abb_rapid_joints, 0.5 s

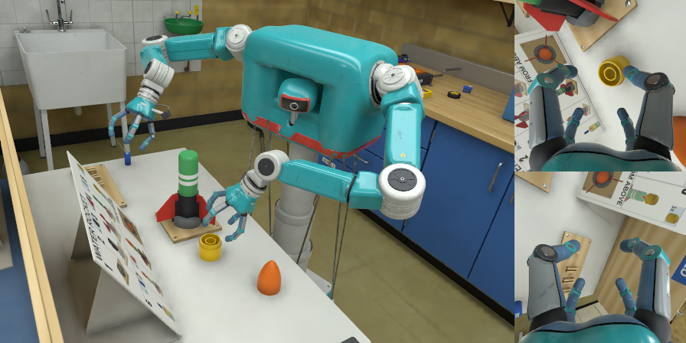R joints 40 71 -44 127 46 -68 100, 479 -290 976, 61 12 -78, 67 -59 44, 76, tips 0 -45 123, 44 0 123, 0 44 123, -45 0 123. L joints 52 42 -67 111 -133 59 -105, 450 70 873, 35 -42 -84, -92 -1 -39, 84, tips 0 49 123, 49 0 123, 0 -48 123, -49 0 123. Torso joints 484. Base. Camera 1067 689 1512, -67 -56 -48, -67 74 9
T_ROB_R: MoveAbsJ [39.6,70.6,-44.0,127.4,45.7,-68.2,100.2], vmax, fine, tool0;
T_ROB_R: g_MoveTo 75.6;
T_ROB_R: Set_thumb [0.0,-44.5,122.5];
T_ROB_R: Set_index [44.2,0.0,122.5];
T_ROB_R: Set_middle [0.0,44.4,122.8];
T_ROB_R: Set_ring [-44.5,0.0,122.9];
T_ROB_L: MoveAbsJ [51.8,41.5,-66.6,110.7,-133.4,59.3,-104.8], vmax, fine, tool0;
T_ROB_L: g_MoveTo 83.7;
T_ROB_L: Set_thumb [0.0,49.0,123.1];
T_ROB_L: Set_index [48.9,0.0,122.9];
T_ROB_L: Set_middle [0.0,-48.2,122.8];
T_ROB_L: Set_ring [-48.9,0.0,123.0];
Set_torso [484.0];
Set_base [0.0,0.0,0.0];

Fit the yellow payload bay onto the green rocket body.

T_ROB_R: MoveAbsJ [33.3,70.3,-44.9,113.9,37.2,-59.7,104.5], vmax, fine, tool0;
T_ROB_R: g_MoveTo 75.9;
T_ROB_R: Set_thumb [0.0,-44.6,122.5];
T_ROB_R: Set_index [44.5,0.0,122.5];
T_ROB_R: Set_middle [0.0,44.7,122.8];
T_ROB_R: Set_ring [-44.9,0.0,122.9];
T_ROB_L: MoveAbsJ [51.0,40.6,-67.6,109.9,-134.5,58.2,-105.4], vmax, fine, tool0;
T_ROB_L: g_MoveTo 84.2;
T_ROB_L: Set_thumb [0.0,48.6,123.1];
T_ROB_L: Set_index [49.2,0.0,122.9];
T_ROB_L: Set_middle [0.0,-47.9,122.8];
T_ROB_L: Set_ring [-49.2,0.0,123.0];
